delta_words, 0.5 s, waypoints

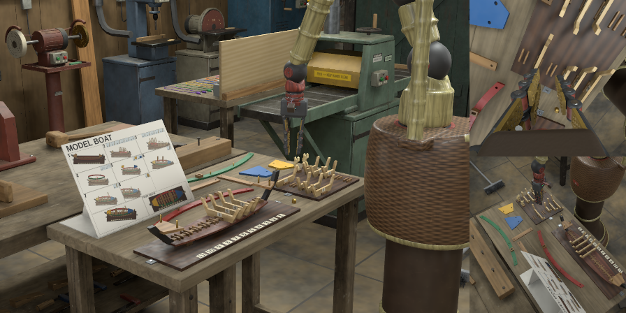R 206 690 2349, -1 100 0, 98 0 -18, 26. Camera 828, 0 29 96, 100 0 0

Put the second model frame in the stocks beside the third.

R right 80 down 49 away 136 cw 28 tipright 1
